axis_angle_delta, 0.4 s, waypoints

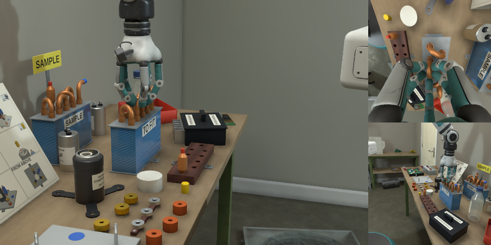R 649 36 161, -1 -1 -100, 79 -62 0, 25, tips 0 -22 146, 18 -6 146, 8 10 147, -16 21 146, -14 -5 147. Base. Camera 22 862 414, 50 -82 -29, -85 -52 1

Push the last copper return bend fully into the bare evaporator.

position: 0.0 0.0 0.7; gripper: 3.3; thumb: 0.0 -0.3 0.0; index: 0.3 -0.1 0.1; middle: 0.2 0.3 0.0; ring: -0.1 0.2 0.0; little: -0.3 0.0 0.0
base: 0.0 0.0 0.0
